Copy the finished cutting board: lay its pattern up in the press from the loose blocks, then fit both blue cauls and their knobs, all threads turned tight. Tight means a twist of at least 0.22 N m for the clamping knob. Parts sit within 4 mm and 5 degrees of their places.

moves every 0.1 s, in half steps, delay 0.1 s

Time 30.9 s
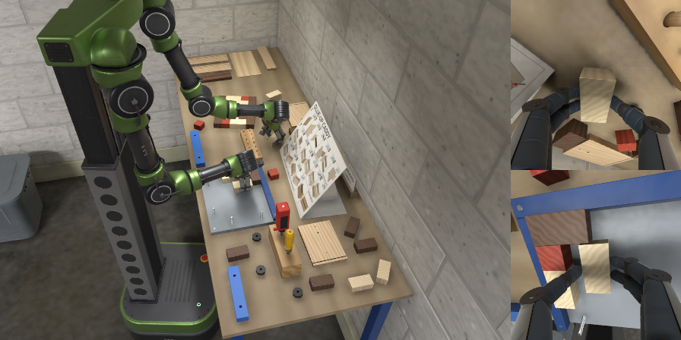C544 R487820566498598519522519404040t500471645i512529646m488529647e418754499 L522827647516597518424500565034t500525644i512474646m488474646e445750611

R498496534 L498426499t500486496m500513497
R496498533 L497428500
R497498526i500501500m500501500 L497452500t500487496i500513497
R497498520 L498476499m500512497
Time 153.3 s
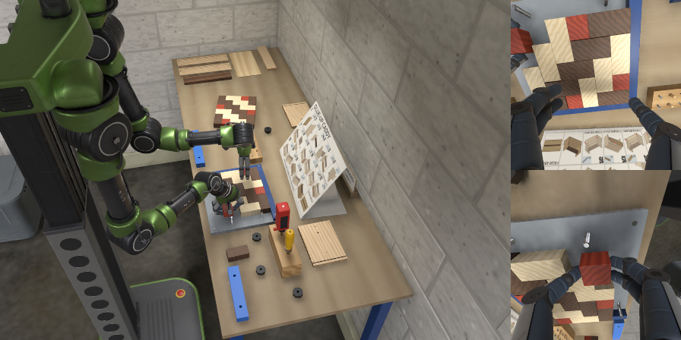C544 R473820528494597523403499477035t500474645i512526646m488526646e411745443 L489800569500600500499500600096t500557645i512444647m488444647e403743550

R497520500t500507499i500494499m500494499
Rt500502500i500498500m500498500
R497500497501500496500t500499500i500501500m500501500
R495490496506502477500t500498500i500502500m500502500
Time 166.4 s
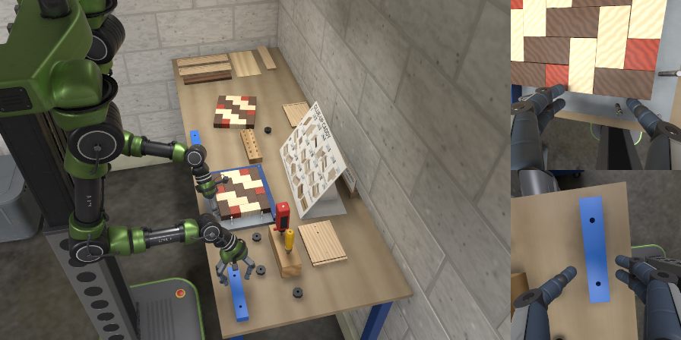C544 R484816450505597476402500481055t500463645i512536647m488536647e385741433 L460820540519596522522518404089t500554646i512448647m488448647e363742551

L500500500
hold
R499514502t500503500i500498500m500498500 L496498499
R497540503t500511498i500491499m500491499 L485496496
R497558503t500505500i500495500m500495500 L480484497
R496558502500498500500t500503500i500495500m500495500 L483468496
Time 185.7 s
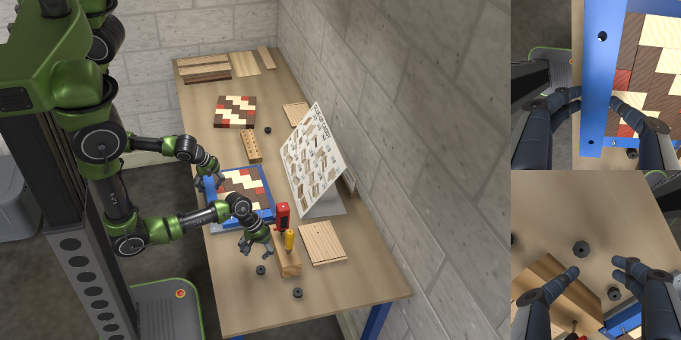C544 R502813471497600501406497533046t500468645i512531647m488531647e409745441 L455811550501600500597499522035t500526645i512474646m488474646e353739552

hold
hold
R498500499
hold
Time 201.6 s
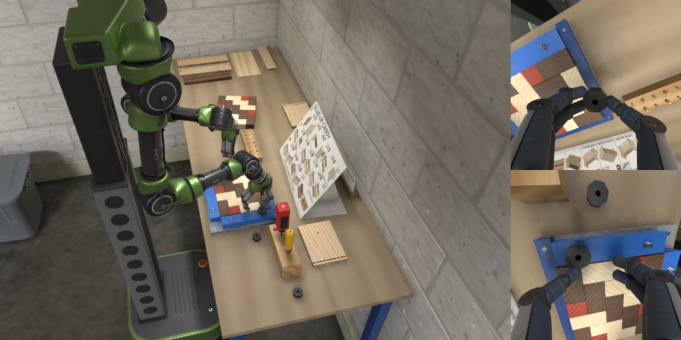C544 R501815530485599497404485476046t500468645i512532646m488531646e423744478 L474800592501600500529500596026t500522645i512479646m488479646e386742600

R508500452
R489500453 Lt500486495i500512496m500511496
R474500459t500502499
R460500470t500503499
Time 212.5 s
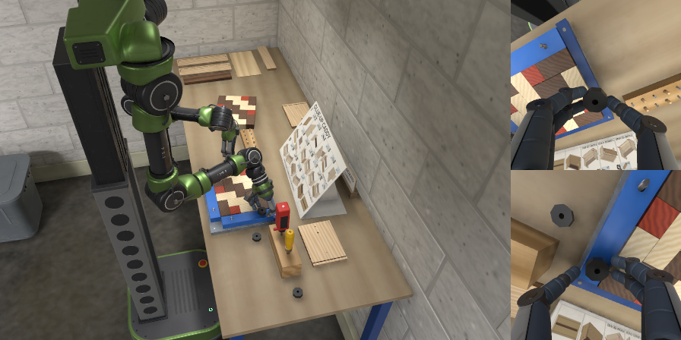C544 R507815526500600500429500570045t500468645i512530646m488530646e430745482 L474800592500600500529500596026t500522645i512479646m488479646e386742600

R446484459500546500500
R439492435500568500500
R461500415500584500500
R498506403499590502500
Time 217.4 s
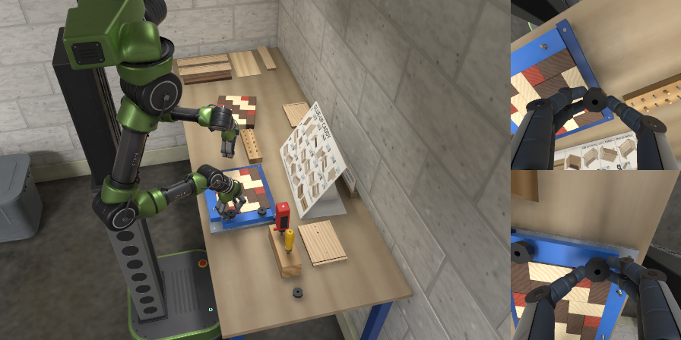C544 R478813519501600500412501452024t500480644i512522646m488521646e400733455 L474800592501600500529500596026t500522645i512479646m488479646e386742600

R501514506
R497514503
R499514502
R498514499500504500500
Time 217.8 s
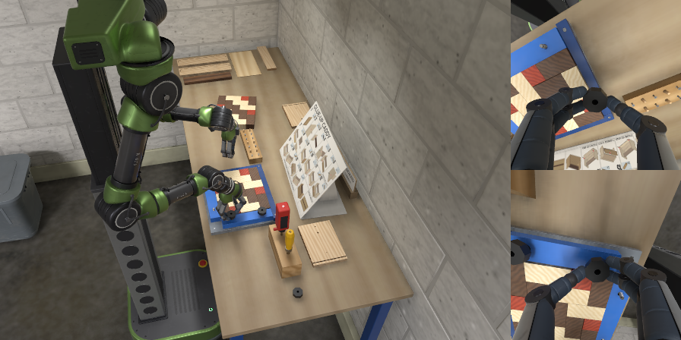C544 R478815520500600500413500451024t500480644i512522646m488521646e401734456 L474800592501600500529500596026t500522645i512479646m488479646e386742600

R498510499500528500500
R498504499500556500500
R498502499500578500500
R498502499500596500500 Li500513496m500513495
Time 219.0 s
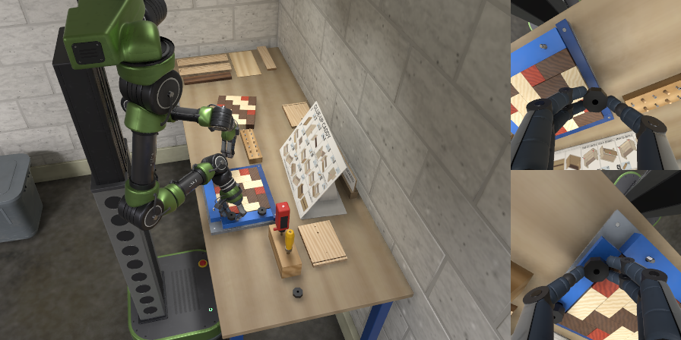C544 R478817520497600500412497548029t500476644i512524646m488522646e416740460 L474800592500600500529500596026t500522645i512479646m488480646e386742600

R498492499503388515500t500492500i500507500m500511500
R497492500504388514500t500491500i500506500m500509500
R499492502504394514500t500491500i500505500m500506500
R500494500502424510500t500497501
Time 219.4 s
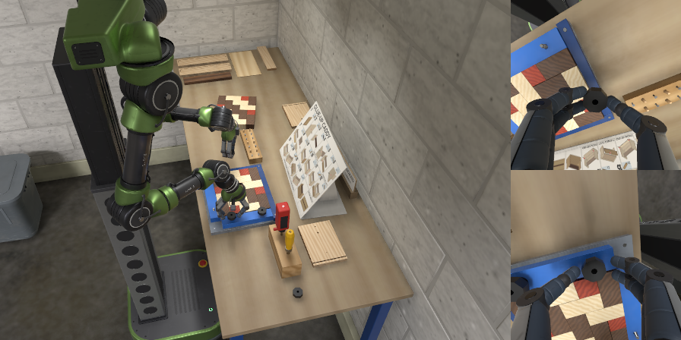C544 R477816519487599496402487482046t500467645i512530646m488531646e409738459 L474800592501600500529500596026t500522645i512479646m488480646e386742600

R502496501502460504500t500501501
hold
hold
hold
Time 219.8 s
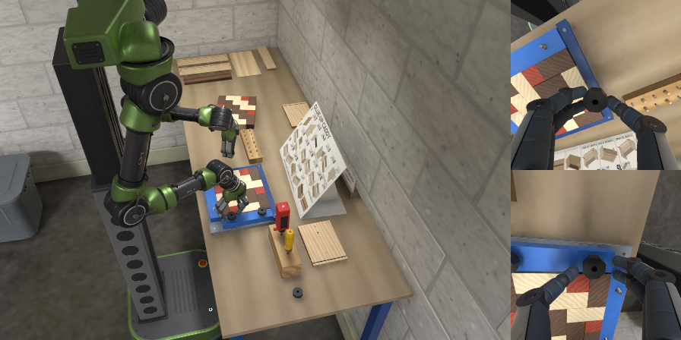C544 R477815520486599493411484458048t500467646i512532646m488532646e406737461 L474800592501600500529500596026t500522645i512479646m488480646e386742600

hold
hold
R492498494
R487498487
R490498474
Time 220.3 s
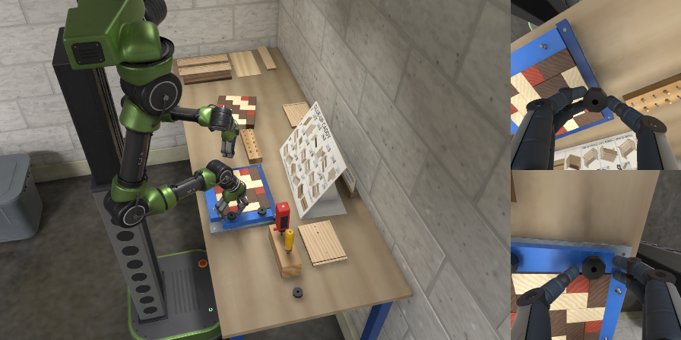C544 R477815519486599493411484458047t500467646i512532646m488532646e405737461 L474800592501600500529500596026t500522645i512479646m488480646e386742600

R495500465
R488500457
R477500458
R462500467t500503499
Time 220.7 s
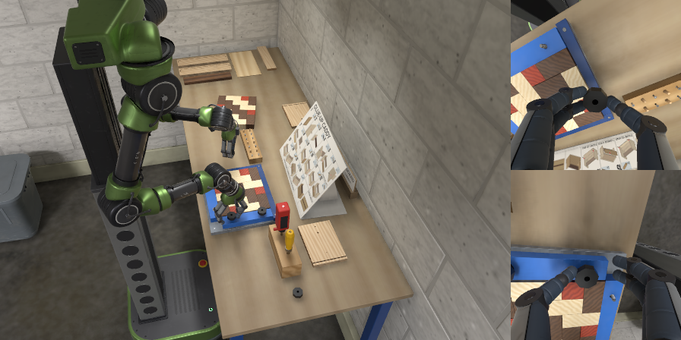C544 R476815514486599494410484458050t500464646i512532646m488532646e400735461 L474800592500600500529500596026t500522645i512479646m488480646e386742600

R449502480t500504499
R446500503t500505499
R450500524t500505499
R468500543t500503500
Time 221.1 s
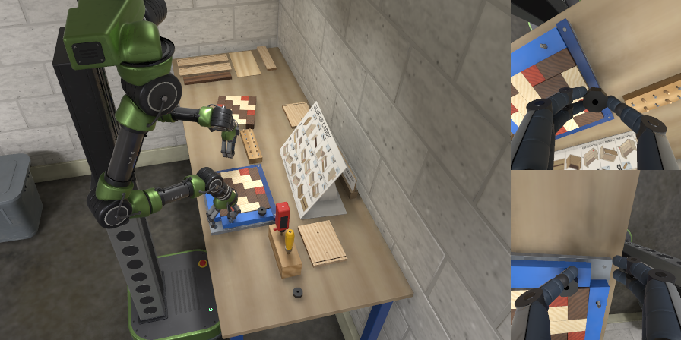C544 R468815510486599493410484459048t500466645i512532646m488532646e396732455 L474800592500600500529500596026t500522645i512479646m488480646e386742600

R487500554
R510500554t500498501
R529500547t500496501
R543500529t500494501
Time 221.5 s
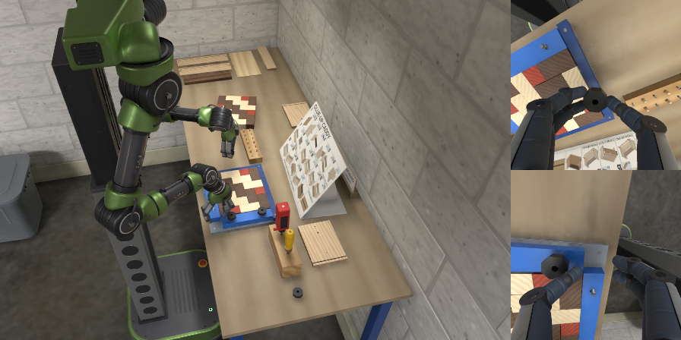C544 R465815518486599493410484458042t500473644i512532646m488532646e405733449 L474800591501600500529500596026t500522645i512479646m488480646e386742600

R551500510t500491501
R548502488t500489501
R544502471t500489501
R528504456t500494501
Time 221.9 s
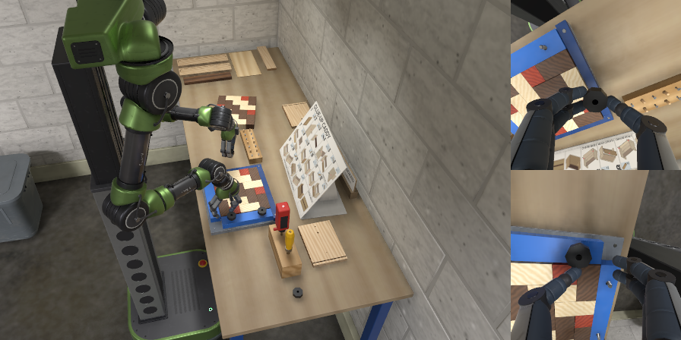C544 R472815522486599494411484458047t500467645i512532646m488532646e407736457 L474800592501600500529500596026t500522645i512479646m488480646e386742600

R513500452500500500500t500498501
R494500454t500502500
R479498460t500504499
R464498471t500505499
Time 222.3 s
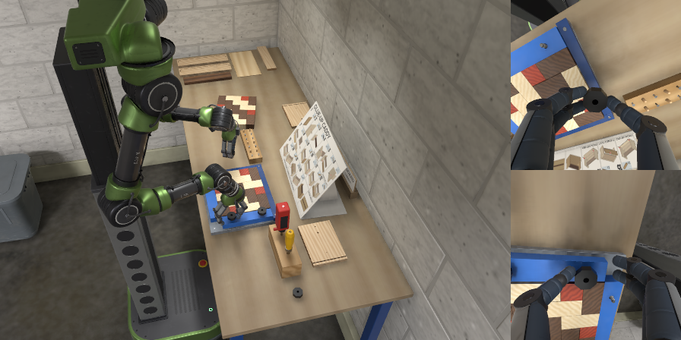C544 R475815513485599494411484458052t500462646i512532646m488532646e400735461 L474800591500600500529500596026t500522645i512479646m488480646e386742600

R454500484
R448500504t500505500
R450500524t500506500
R466500545
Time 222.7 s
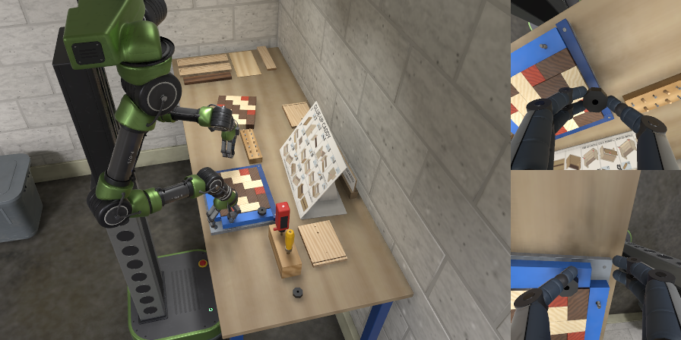C544 R468815510485599493411484458049t500466645i512532646m488532646e396732456 L474800592501600500529500596026t500522645i512479646m488480646e386742600

R486500556
R510500557
R530500549t500496500
R545500531t500494500
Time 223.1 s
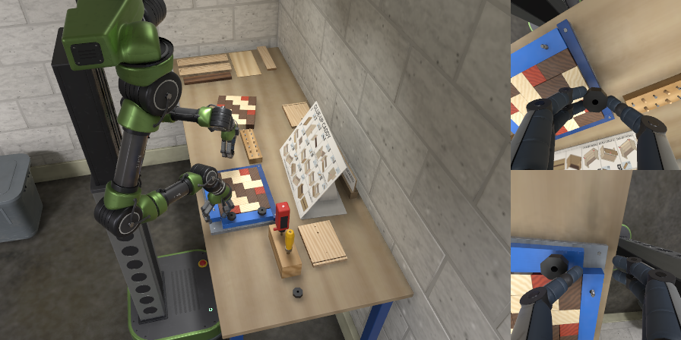C544 R464815517486599493411484458042t500473645i512532646m488532646e405733449 L474800591501600500529500596026t500522645i512479646m488480646e386742600

R550500512t500491501
R549500490t500490501
R544502471t500490502
R528504456t500494501
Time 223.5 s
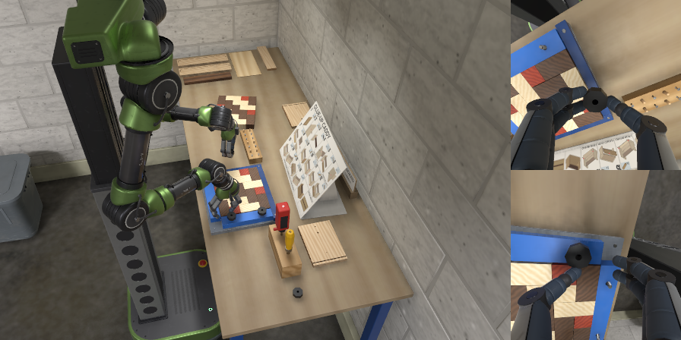C544 R472815522485599494411484457047t500468645i512532646m488532646e407736457 L474800592501600500529500596026t500522645i512479646m488480646e386742600

R513502452t500498501
R494500454
R479498460t500503499
R464498471t500505499
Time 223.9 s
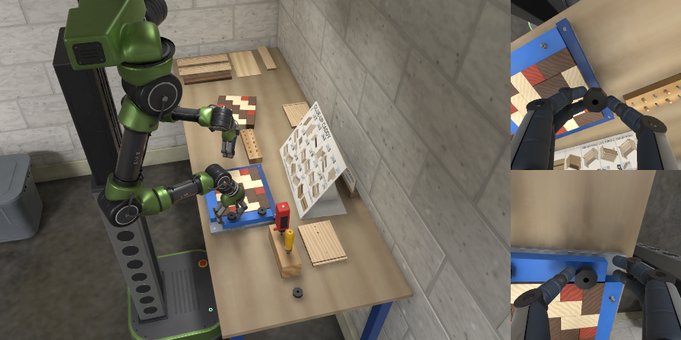C544 R475815514485599494411484458053t500461646i512532646m488532646e400735461 L474800591500600500529500596026t500522645i512479646m488480646e386742600

R454500484t500505499
R448500504t500506499
R452500525t500507499
R466500545t500504500
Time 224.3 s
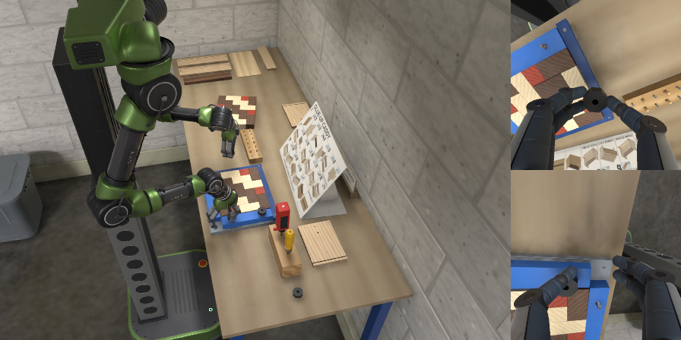C544 R468815510485599493411484458049t500465645i512532646m488532646e396732455 L474800592501600500529500596026t500522645i512479646m488480646e386742600

R486500556
R512500556t500498501
R529500547t500497501
R543500529t500494501
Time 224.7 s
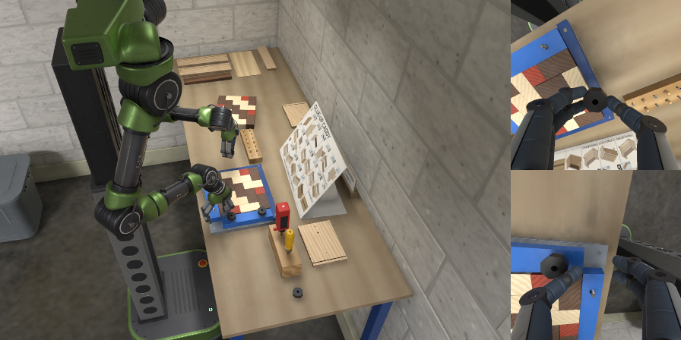C544 R464815518486599493411484458042t500473645i512532646m488532646e405733450 L474800591501600500529500596026t500522645i512479646m488480646e386742600

R551500510t500491501
R552500490t500490501
R548500475t500490501
R534500476
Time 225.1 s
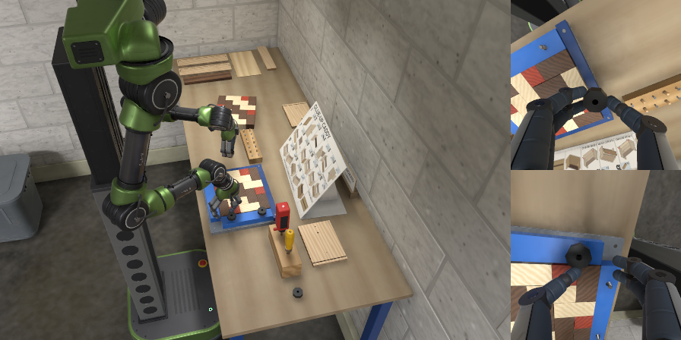C544 R472815522486599494411484457047t500467645i512532646m488532646e407736457 L474800592501600500529500596026t500522645i512479646m488480646e386742600

R523496490
Rt500502500
Rt500503500
hold
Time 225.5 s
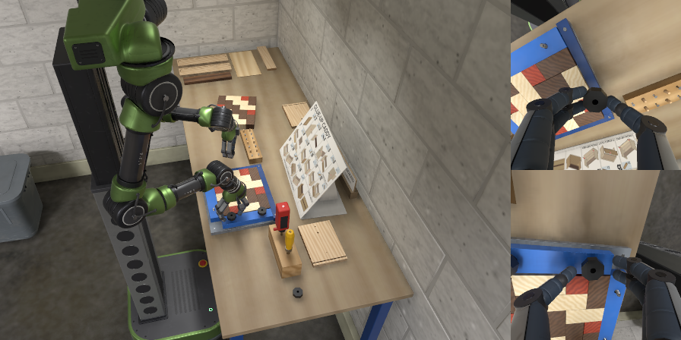C544 R477815519485599494411484458051t500463646i512532646m488532646e405737461 L474800591500600500529500596026t500522645i512479646m488480646e386742600

hold
R500500500
Rt500501499
hold
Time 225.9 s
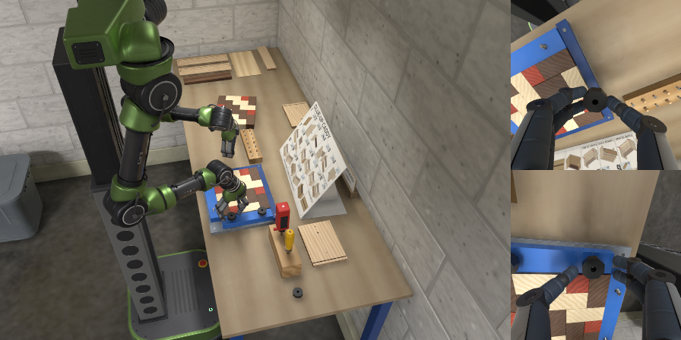C544 R477815519485599493411484458049t500466646i512532646m488532646e405737461 L474800592501600500529500596026t500522645i512479646m488480646e386742600

Rt500501500
hold
R497500500
R491502498500504500500
R486504492500506500500
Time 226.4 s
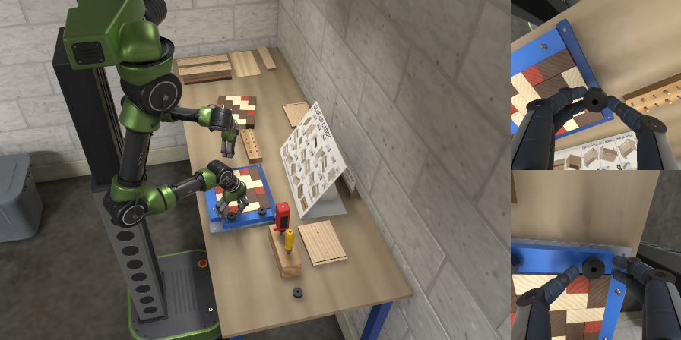C544 R477815519485599493411484458047t500467646i512532646m488532646e405737461 L474800592501600500529500596026t500522645i512479646m488480646e386742600

R488504480
R495502468
R491500460
R480500458
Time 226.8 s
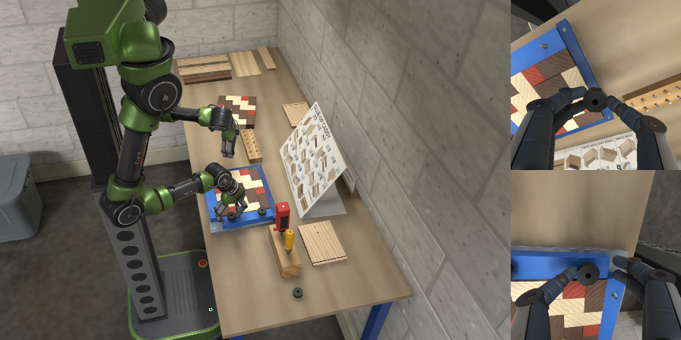C544 R476815515485599494410484460050t500465646i512532646m488532646e403736461 L474800592500600500529500596026t500522645i512479646m488480646e386742600

R466500465
R455500476t500504499
R450500495t500505499
R450500514t500505499
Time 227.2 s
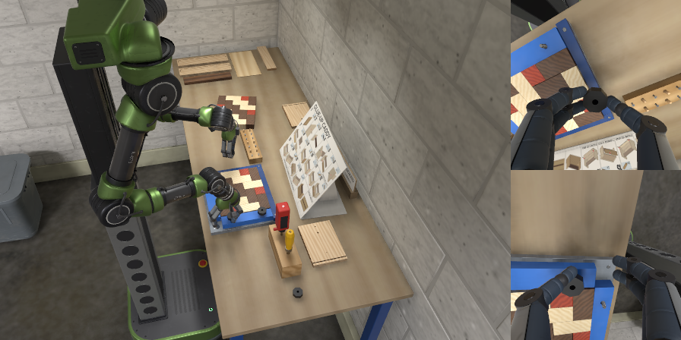C544 R470815510485599494410484461049t500465646i512532646m488532646e396733459 L474800592500600500529500596026t500522645i512479646m488480646e386742600

R461500533
R475500547t500501500
R497500554
R515500551t500498501
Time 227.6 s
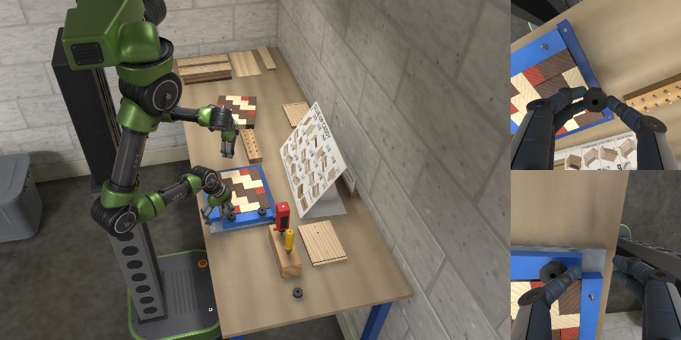C544 R464815515486599494410484460044t500471645i512532646m488532646e402732449 L474800591501600500529500596026t500522645i512479646m488480646e386742600

R533500539t500496501
R541500525t500493501
R546500506t500491501
R546500488t500490501
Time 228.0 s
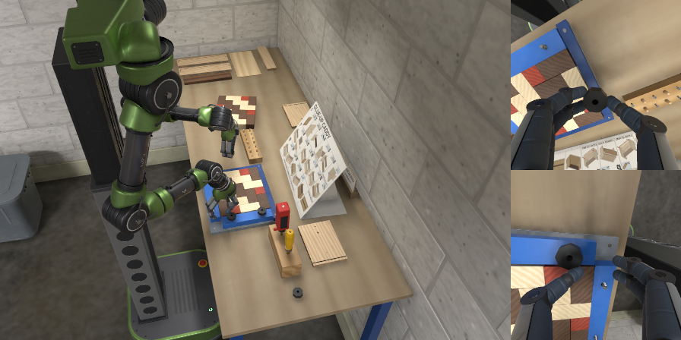C544 R469815522485599494410484460042t500473644i512532646m488532646e408735453 L474800592501600500529500596026t500522645i512479646m488480646e386742600

R541502471t500491501
R529502461t500495501
R512500456t500498501
R499500456t500501500
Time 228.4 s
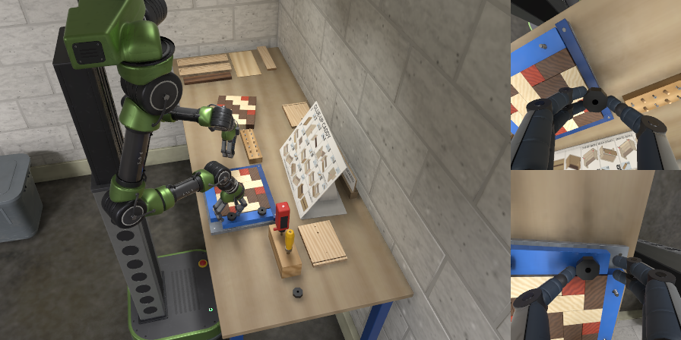C544 R475816518485599494410484460052t500462646i512532646m488532646e405737460 L474800592500600500529500596026t500522645i512479646m488480646e386742600

R484500459t500504499
R471500466t500505499
R458498479 Lt500485495
R455500489t500504500
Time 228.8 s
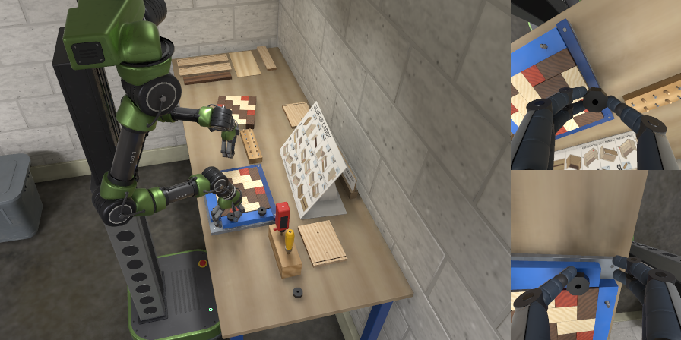C544 R473816511485599494410484460051t500463646i512532646m488532646e398734460 L474800592501600500529500596026t500522645i512479646m488480646e386742600

R466500488t500506500
R485500483t500509499
R518500491t500509499
R546500506t500502500
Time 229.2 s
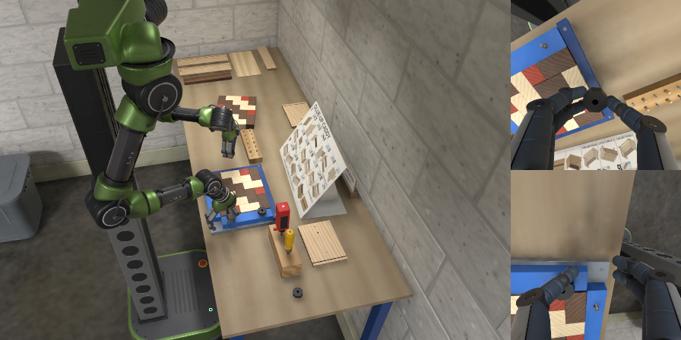C544 R468816508485599494410484461047t500468645i512532646m488532646e394731456 L474800591500600500529500596026t500522645i512479646m488480646e386742600

R556500530t500499500
R548500546500496497500t500500501
R527506555507482485500t500504500i500498500m500497500
R510510554515468471500t500503500i500497500
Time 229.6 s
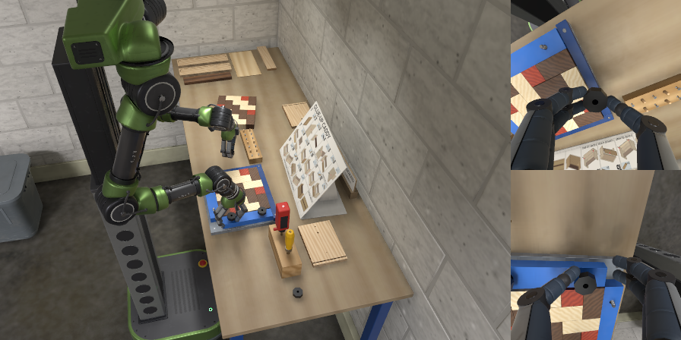C544 R477816513486599494410485459046t500469646i512532646m488532646e399735463 L474800592501600500529500596026t500522645i512479646m488480646e386742600

R497510536514470476500t500505500i500496500m500495500
R493506518t500505500i500492500m500492500
R495500506t500505500i500490500m500490500
R497498503501504498500t500505500i500496500m500495500
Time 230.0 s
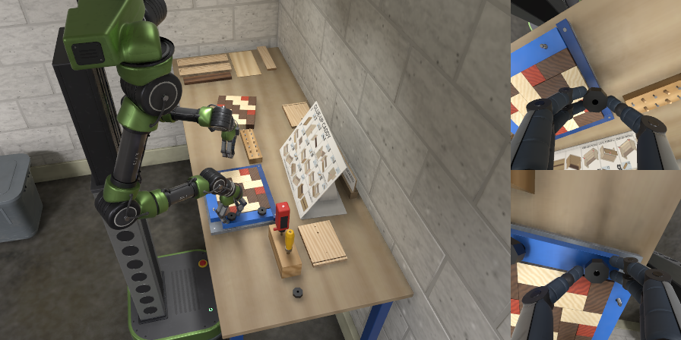C544 R478817519499600499416499445034t500475646i512526646m488525646e401735458 L474800592501600500529500596026t500522645i512479646m488480646e386742600

R500500500500526500500t500505500i500496500m500495500
R500500500500552500500t500506498i500497499m500496499
R501502498500574500500t500515494i500489497m500488496
R501500498501590498500t500523489i500483494m500481493
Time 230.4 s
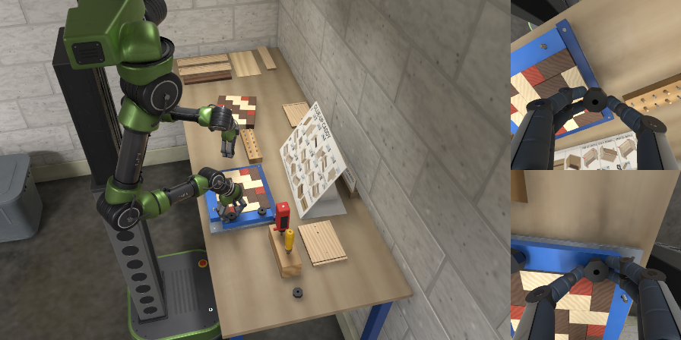C544 R478817519499600499407499462027t500477645i512522646m488522647e403735456 L474800592501600500529500596026t500522645i512479646m488480646e386742600

R501500498500602497500t500522490
R500498497498608499500t500522491i500482494
R500498497498602499500m500482494
R500500500500500500500t500522491
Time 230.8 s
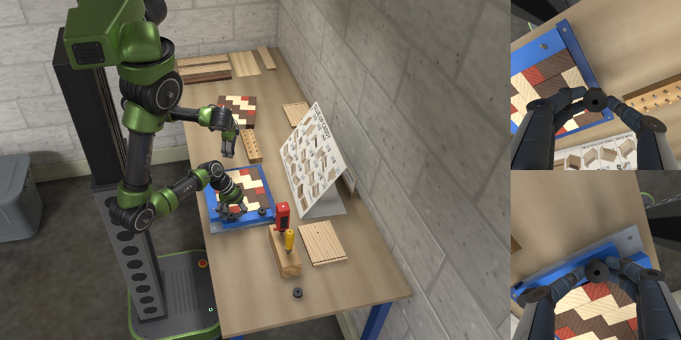C544 R478818519499600500402499522025t500479644i512521646m488521646e412737455 L474800592501600500529500596026t500522645i512479646m488480646e386742600

hold
R497498497
Ri500480493
hold
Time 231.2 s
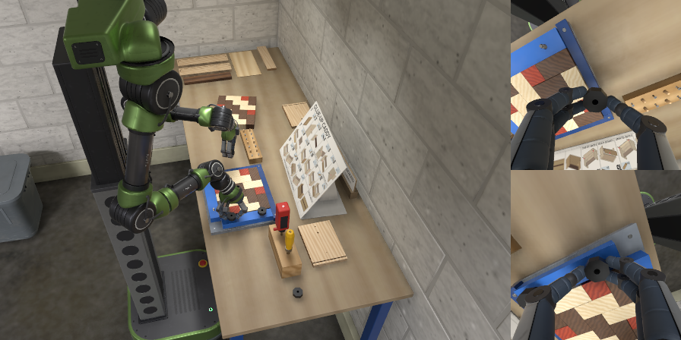C544 R478818520499600500401499515024t500479644i512522646m488519646e412737456 L474800592501600500529500596026t500522645i512479646m488480646e386742600

R500500500500500500500
hold
hold
hold
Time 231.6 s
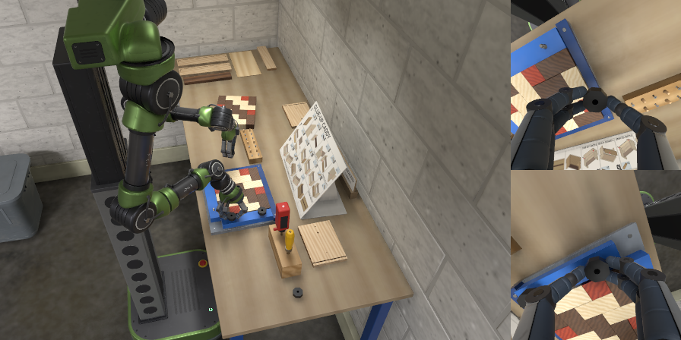C544 R478818520499600500401499516024t500479644i512522646m488519646e412738456 L474800592501600500529500596026t500522645i512479646m488480646e386742600

hold
R500498497t500512496i500488497m500491497 L495504496
R498498496t500501500i500499500m500499500 L491510492
R498496496500496500500t500499500i500501500m500501500 L486516486
R498492496 L479520481
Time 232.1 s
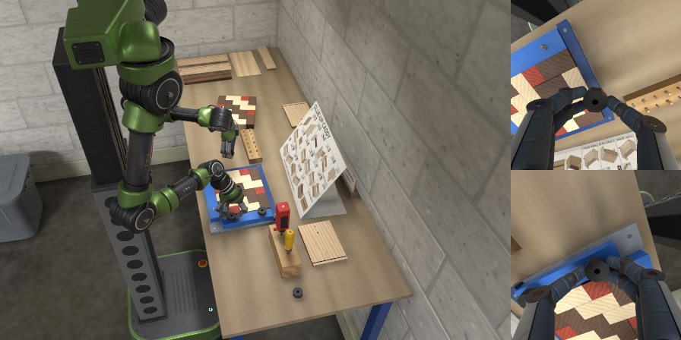C544 R478817520499600501401499516025t500479645i512523647m488520646e412737456 L473801591501600500529500596026t500522645i512479646m488480646e386742601

R498476496t500499500i500501500m500501500 L470524471
R499458494500502500500t500498500i500502500m500502500 L457526461
R512448476501520498500t500490500i500508500m500510500 L443526446500498500500
R524450450504544498500i500507500 L432524438
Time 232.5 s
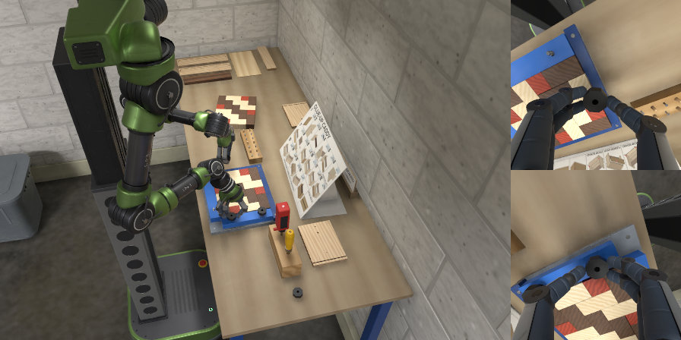C544 R478814519499600500401499514030t500476645i512525647m488523647e411737455 L469805586501600500529500596026t500522645i512479646m488480646e385741604

R542446419507574498500 L423518430499498502500t500482493i500515495m500514495
R554438397510596498500 L421514429t500480492i500517494m500516494
R563430384509608495500 L437520441t500478491i500519494m500518494
R565428378508614493500t500500501 L457528461
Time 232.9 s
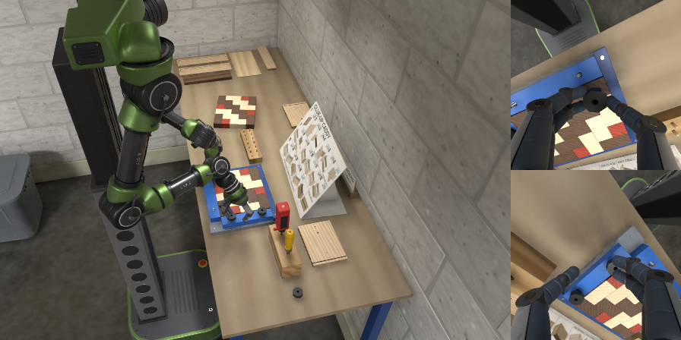C544 R484804507500600505414498551047t500467645i512531647m488532647e402736460 L456809575501600501528499596025t500521645i512479646m488480646e386740613

R565426378506616492500 L479524481i500519493m500518493
R565428378505616491500i500499500m500499500
R568428377502616488500i500500499 L500504497499498502500t500484494i500514495m500514495
R572434378501614486500i500500499 Lt500486496i500512496m500512496
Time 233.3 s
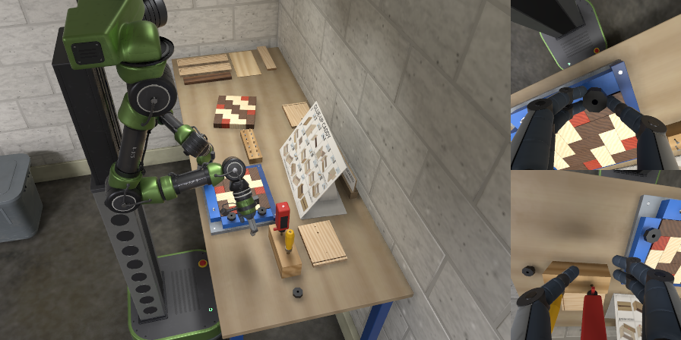C544 R496791485510599508468496595048t500467646i512532647m488532647e401739478 L450813570501600500528500596025t500521645i512479646m488480646e389740616

R582444379500606484500i500501500
R594462380501594486500i500500501
R607494389499576492500
R614528399500560500500
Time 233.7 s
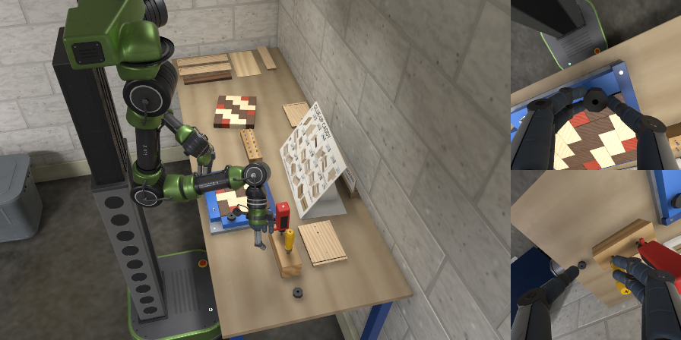C544 R510781463521598499532494594047t500467646i512532647m488531647e420744487 L450813570500600500527500596026t500522645i512479646m488480646e389740615

R610570421503544513500 Lt500486495m500511496
R597602440508536522500
R575626461509528528500
R554632474508524525500
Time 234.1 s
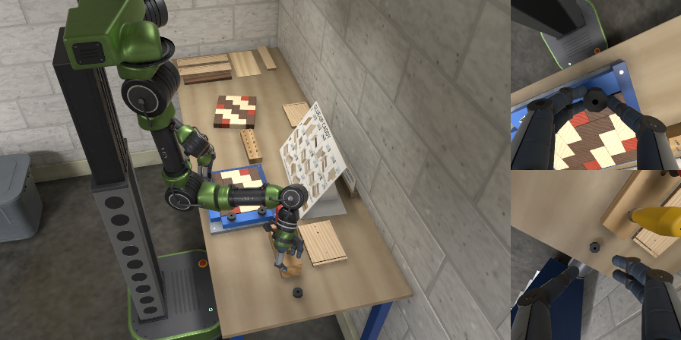C544 R530791448515599496561494579047t500467646i512531647m488531647e448744482 L451813569500600500527500596026t500522645i512479646m488480646e389740615

R530620488506516518500
R512594494504510511500
R502556501502504507500
R499524502500502503500
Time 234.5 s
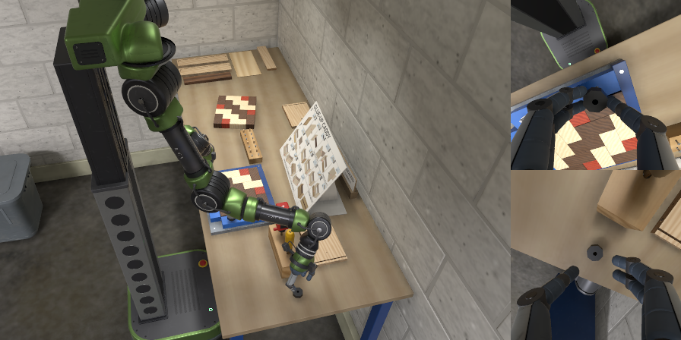C544 R537813444501600500570500571047t500467646i512531647m488531647e467739477 L451813569500600500528500596026t500522645i512479646m488480646e389740616

hold
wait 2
R497498500
R497502500t500504500i500496500m500496500
R494524501501502498500t500507499i500494499m500495499 L497504503
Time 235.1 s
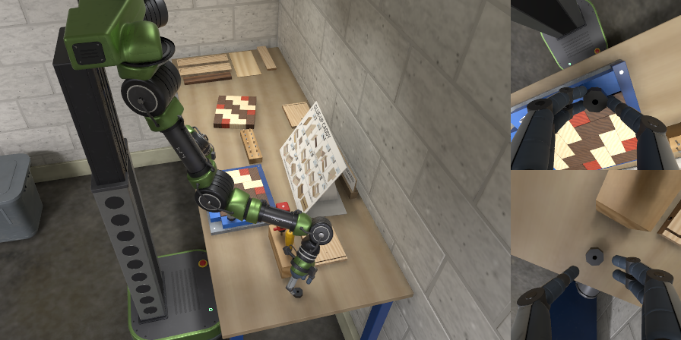C544 R537817444500600500571500571047t500467646i512531647m488531647e469738477 L451813569500600500528500596026t500522645i512479646m488480646e389740616

R493548502t500504500i500496500m500497500 L497510503
R493558502t500504499i500496499m500496499 L497514503
R496552502t500511497i500491498m500491498 L499516502
R497534500t500505500i500495500m500495500 L499514502
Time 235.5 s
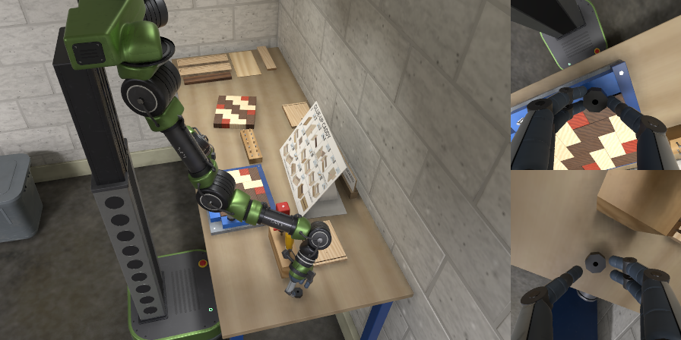C544 R536824444500600500571500570037t500472645i512526647m488527646e470737476 L451814570500600500527500596026t500522645i512479646m488480646e389740615

R499520502t500503501i500496501m500497501 L497516500500508500500t500484495i500513496m500513496
R499508502t500503500i500497500m500498500 L496516502500544500500t500480493i500516495m500516495
R499502502t500515494i500489496m500490496 L496516502500584500500t500476490i500519494m500519493
Rt500523490i500483494m500483494 L497512500498612499500t500475489
